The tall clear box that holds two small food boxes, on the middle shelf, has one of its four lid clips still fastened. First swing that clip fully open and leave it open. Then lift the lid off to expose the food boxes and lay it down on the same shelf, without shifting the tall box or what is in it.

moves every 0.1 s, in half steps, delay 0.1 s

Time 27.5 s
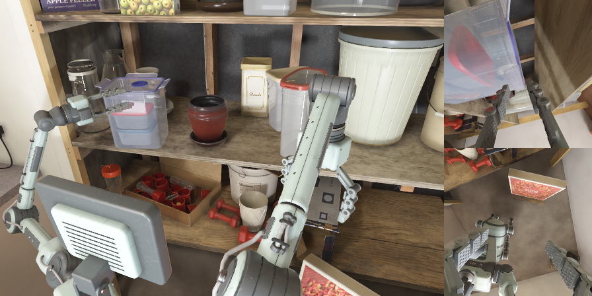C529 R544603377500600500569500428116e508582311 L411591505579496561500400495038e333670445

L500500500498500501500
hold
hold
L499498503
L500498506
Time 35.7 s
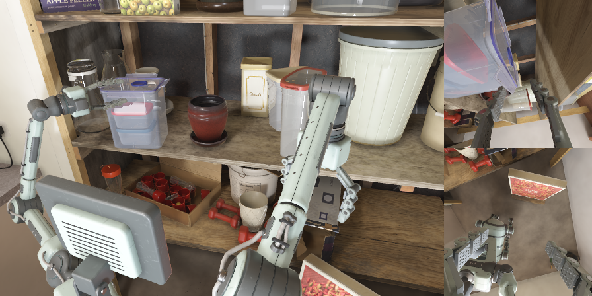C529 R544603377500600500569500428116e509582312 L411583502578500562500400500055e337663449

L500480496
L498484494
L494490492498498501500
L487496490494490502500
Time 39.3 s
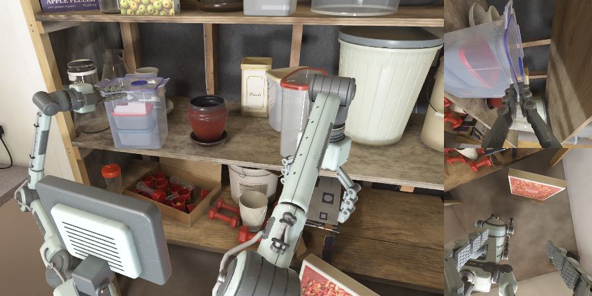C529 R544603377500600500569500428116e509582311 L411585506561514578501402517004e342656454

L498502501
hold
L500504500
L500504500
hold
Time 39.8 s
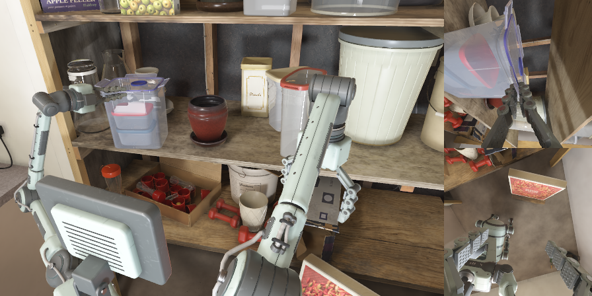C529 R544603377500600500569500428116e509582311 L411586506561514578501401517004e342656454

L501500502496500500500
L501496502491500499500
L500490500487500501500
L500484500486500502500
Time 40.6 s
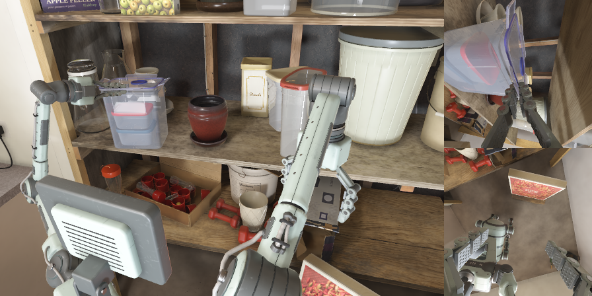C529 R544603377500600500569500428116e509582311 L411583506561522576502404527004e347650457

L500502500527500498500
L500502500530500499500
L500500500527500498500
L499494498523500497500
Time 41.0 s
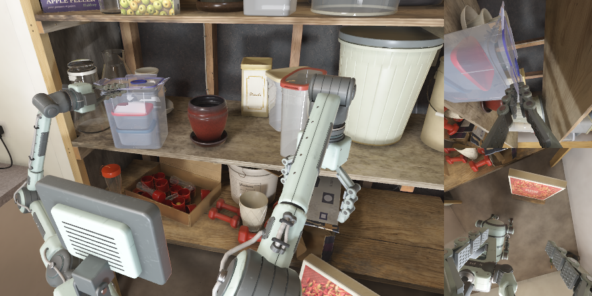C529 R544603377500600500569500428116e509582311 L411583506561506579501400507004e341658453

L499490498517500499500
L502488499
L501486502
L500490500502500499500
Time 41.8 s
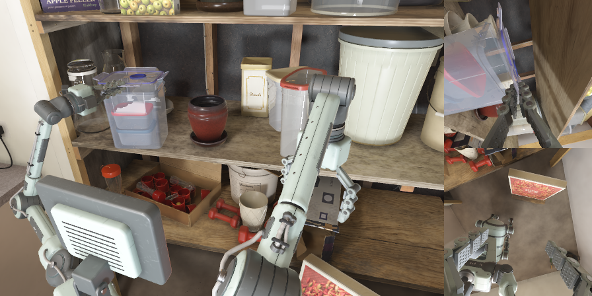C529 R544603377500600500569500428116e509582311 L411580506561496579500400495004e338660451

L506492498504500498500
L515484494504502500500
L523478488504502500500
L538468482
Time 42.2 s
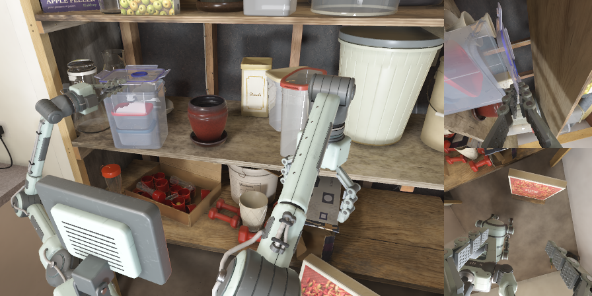C529 R544603377500600500569500428116e509582311 L413578505562494578500400493004e339659452

L554462474502502499500
L567456468500504500500
L574454465498506501500
L582456462497506499500e558440526
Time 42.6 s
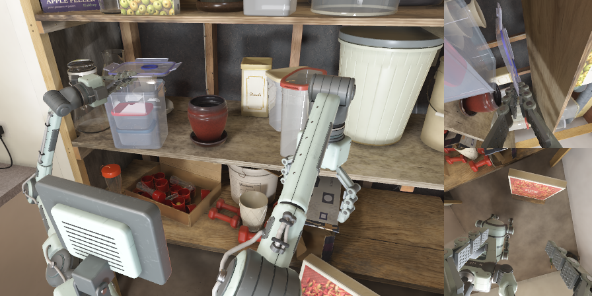C529 R544603377500600500569500428116e508582311 L425569499563495577500400493004e348651458

L585462461497506499500e557438518
L587468460
L588476462500502500500
L593484462500502500500
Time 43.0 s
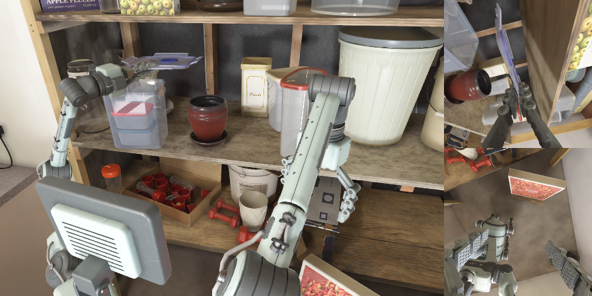C529 R544603377500600500569500428116e508583312 L444562491566497575500400496004e361638463

L594488461
L594490459e562454503
L594490459e562454498
L594490459e565458495
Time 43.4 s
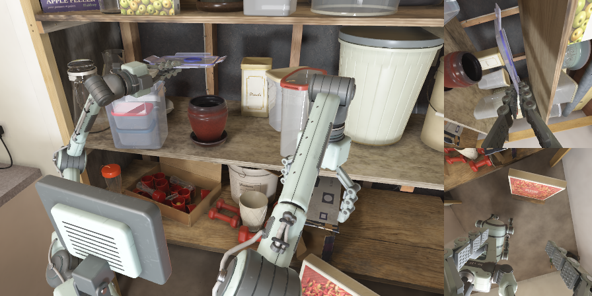C529 R544603377500600500569500428116e509582311 L465559482566497575500400496004e376627465

L594492461
L592492460
L592492460
L594490459
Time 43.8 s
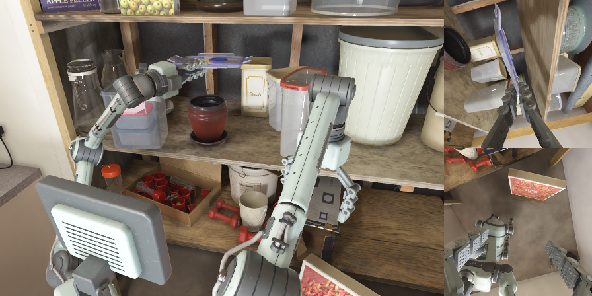C529 R544603377500600500569500428116e508583312 L485557474566497575500400496004e391618463

L594492461e573464477
L594492461501502497500e571468473
L594492461501504497500e570474471
L595496463502508499500
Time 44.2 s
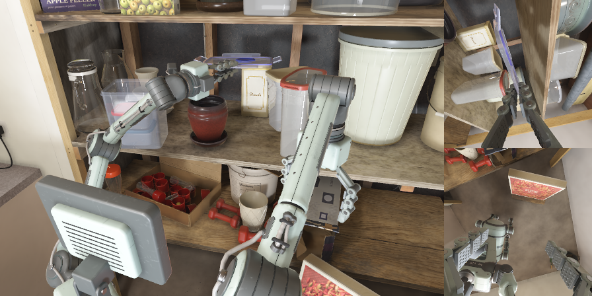C529 R544603377500600500569500428116e508582311 L506555465567497574499400497004e408610458

L593500464502510499500
L595502468502512499500
L597504469502514499500
L597506469502516499500
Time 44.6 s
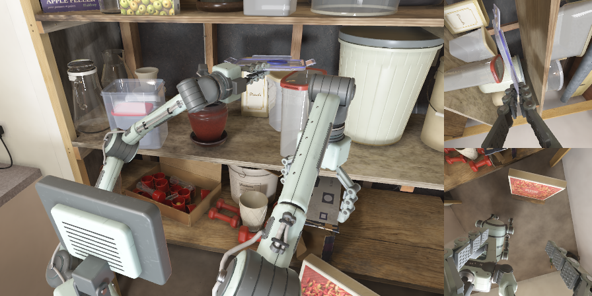C529 R544603377500600500569500428116e508583312 L528556458572497569499400497004e423608452

L595506468502516499500e556500473
L595506468500516500500e554500469
L598504466502518499500
L599506468502518499500
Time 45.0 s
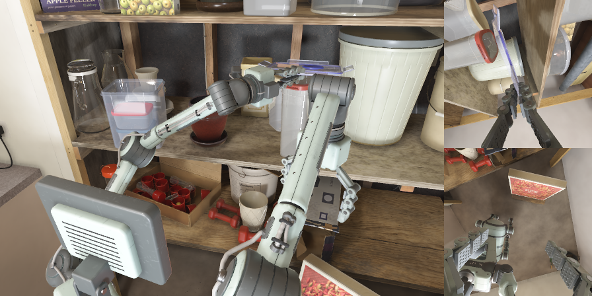C529 R544603377500600500569500428116e508583312 L549557451580498560499400497004e436608445

L596508471502516499500
L593510473501514497500
L592516475501512497500
L587528481502510499500
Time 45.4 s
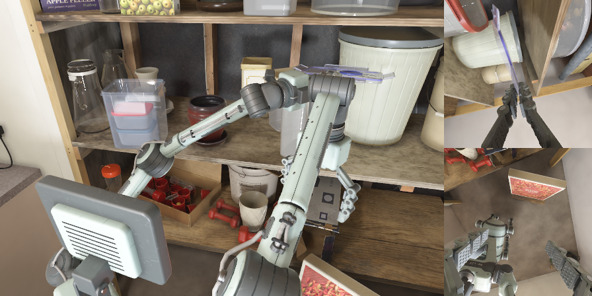C529 R544603377500600500569500428116e508582311 L571559444586498551499400497004e450610436

L582540488502508499500
L573556498
L563570506499502498500
L549580514e523534508
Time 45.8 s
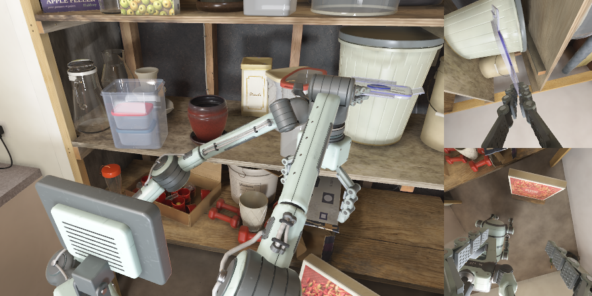C529 R544603377500600500569500428116e508582311 L588570442588497547499400497004e462615427

L538586519500500500500
L530590525498498501500
L526594526
L523594525496500502500
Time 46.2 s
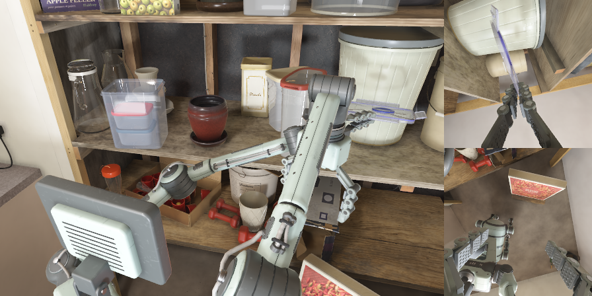C529 R544603377500600500569500428116e509582311 L597592447588498547499400498004e466627432

L522594528497498503500
L520592528495494504500e511538511
L518590529491490504500e513534501
L514584529487484505500e519534488
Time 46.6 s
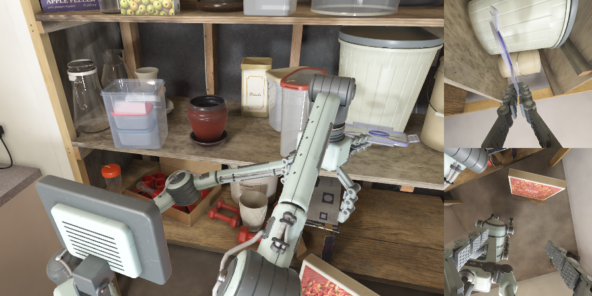C529 R544603377500600500569500428116e509582311 L601610453587502550501400502004e468634435

L510580530485482506500e522528480
L506570526485484506500
L504560520483486507500
L503550514483490507500
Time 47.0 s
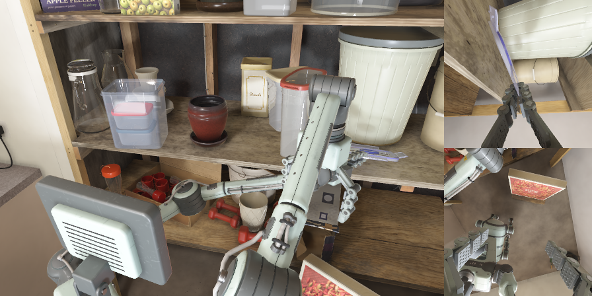C529 R544603377500600500569500428116e509583312 L603627459580512559505401514004e472641432

L501540508484494504500
L500536504484496504500
L499532503484500504500
L500526500487500505500
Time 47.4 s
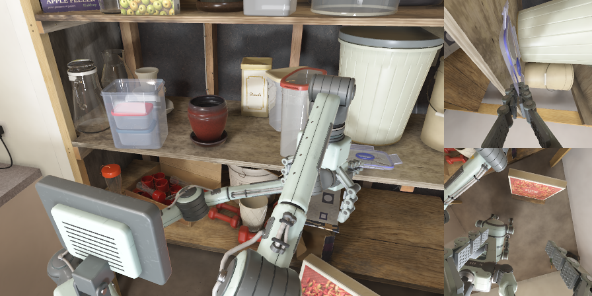C529 R544603377500600500569500428116e509583312 L604636461576522561508404526004e475643429

L500520500491500504500
L500512500494500500500
L500508500496500500500
hold
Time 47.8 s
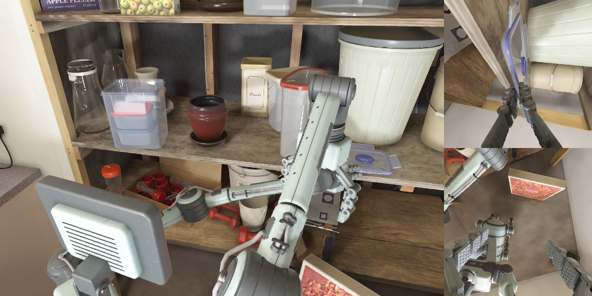C529 R544603377500600500569500428116e509583312 L604640461576528559509406532004e475645429

hold
hold
L502500504
L503500507
L504500509
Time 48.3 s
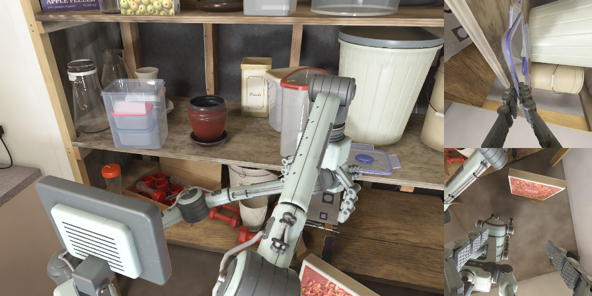C529 R544603377500600500569500428116e509583312 L604640461576528559510406533004e475645428

L503500507500498500500
hold
hold
hold
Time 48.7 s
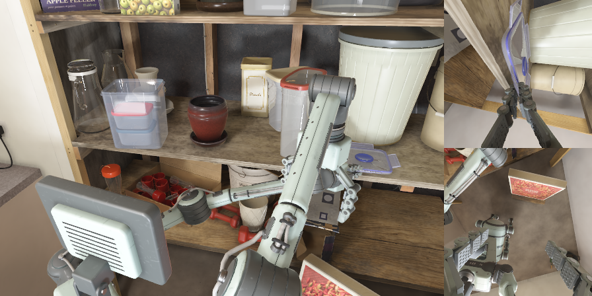C529 R544603377500600500569500428116e509583312 L604640462575528559510406533004e476645427

L499498503500500500510
hold
L500498500
hold
hold
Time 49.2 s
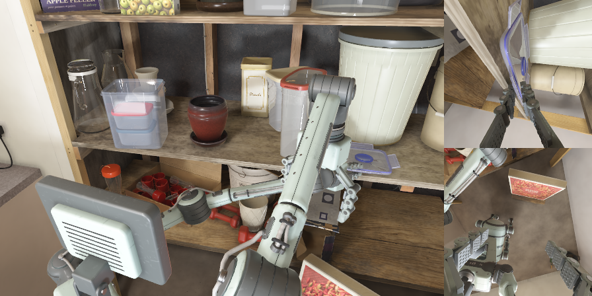C529 R544603377500600500569500428116e509583312 L604640463575528559510406533016e476645427

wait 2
L500498500
hold
L500496500
L496496495
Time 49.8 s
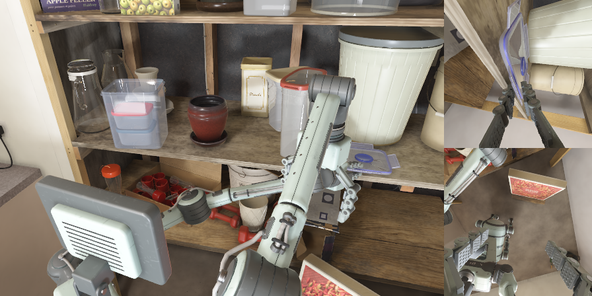C529 R544603377500600500569500428116e509583312 L604639463575528559510406533016e476644427

L487496488
L477496481
L470498475
L465498473e474494541
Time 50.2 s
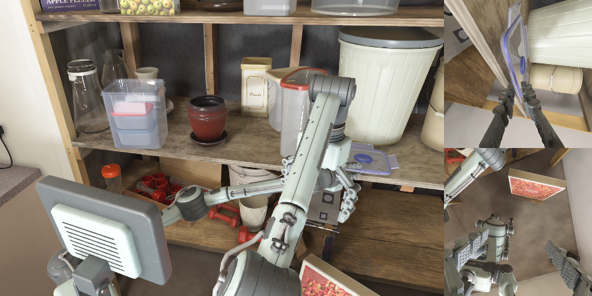C529 R544603377500600500569500428116e509583312 L601639459575528559509406533016e473645433

L464498471
L462492470500500500500
L460484467
L462480470502500499500
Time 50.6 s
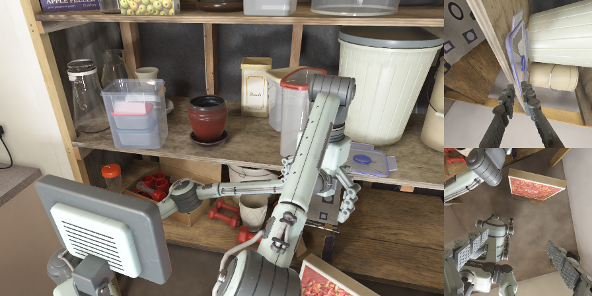C529 R544603377500600500569500428116e509582311 L594638454576528559509406532016e468644439

L470482474
L482490483
hold
hold
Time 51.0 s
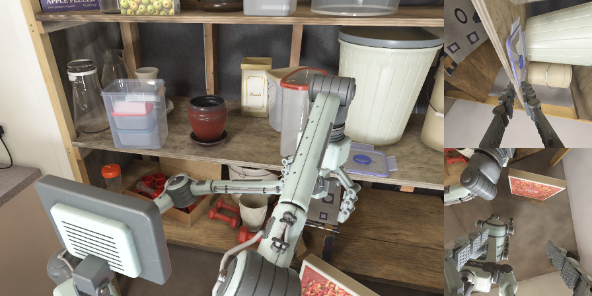C529 R544603377500600500569500428116e509582311 L587634448576527559509405531016e465642443

hold
L500500500
L500500500500500500540
L500500500500500500540
L500500500500500500540
L500500500500500500540
L500500500500500500540
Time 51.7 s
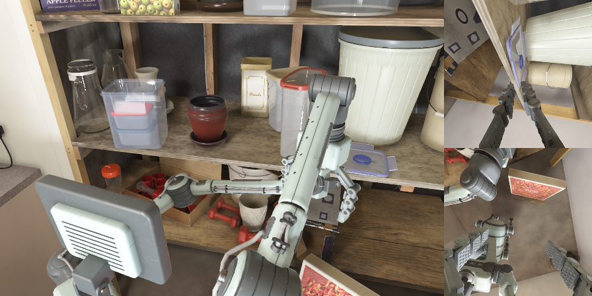C529 R544603377500600500569500428116e509582311 L587634448576527559509406531016e465642442

L500500500500500500540
L500500500500500500540
L500500500500500500540
L500500500500500500534
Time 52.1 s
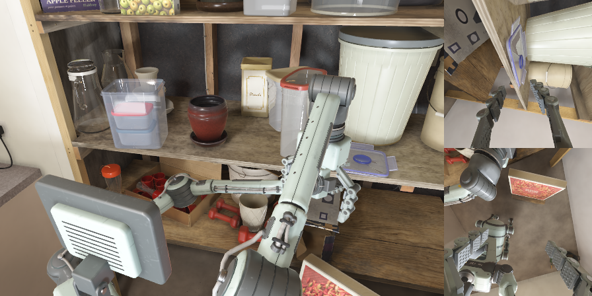C529 R544603377500600500569500428116e509582311 L587634448576527559509405531062e465642442

hold
hold
hold
hold
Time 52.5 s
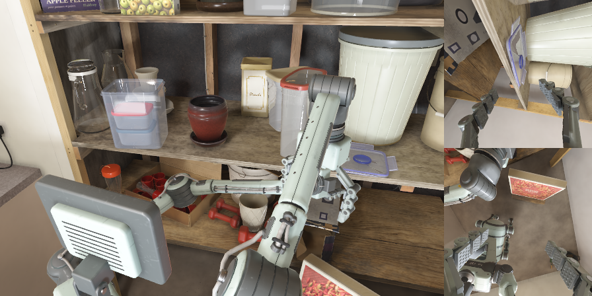C529 R544603377500600500569500428116e509582311 L587634448576527559509405531089e465642442

hold
hold
hold
hold
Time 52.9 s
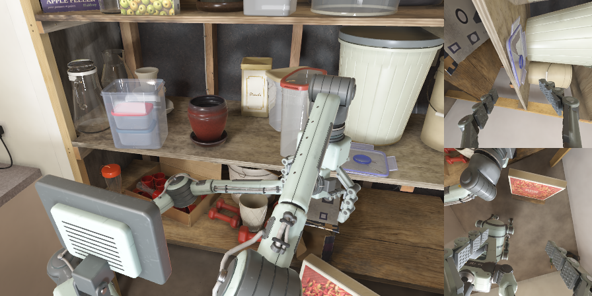C529 R544603377500600500569500428116e509582311 L587634448576527559509405531089e465642442

hold
hold
hold
hold
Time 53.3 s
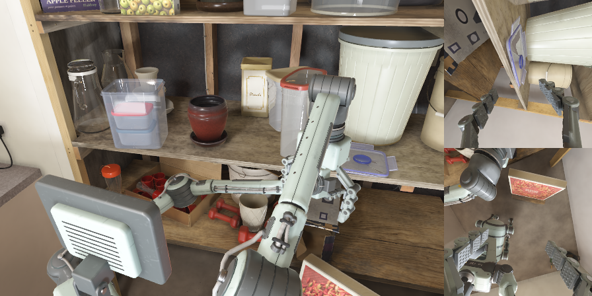C529 R544603377500600500569500428116e509582311 L587634448576527559509405531089e465642442

done
